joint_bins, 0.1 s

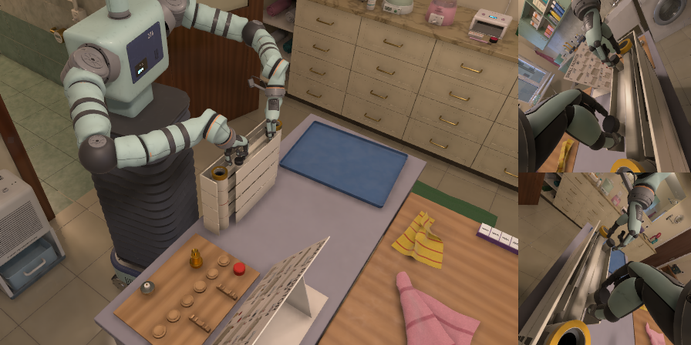R joints 59 64 -61 110 98 -60 14, 448 -152 1098, -1 -2 -100, 52 85 -2, 22, tips 14 16 104, 13 64 105, 5 36 59. L joints 66 36 -58 89 97 -70 11, 494 13 1100, 0 1 -100, -38 92 1, 23, tips 13 -15 104, 13 -64 106, 6 -37 59. Torso joints 407. Base. Camera 821 -1034 1968, -23 68 -69, 93 36 4

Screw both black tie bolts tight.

130 119 132 109 163 102 79 68 128 128 128 128 128 128 128 128 128 131 128 122 140 99 114 197 71 128 128 128 128 128 128 128 128 128 128 128 128 128
